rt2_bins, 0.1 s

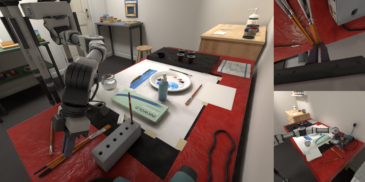R 878 -342 67, 1 -48 -88, 99 -11 7, 8. Base. Camera 1187 -368 417, -55 62 -56, 76 64 -4

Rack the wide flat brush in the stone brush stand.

0 127 130 145 126 106 116 255 128 128 128
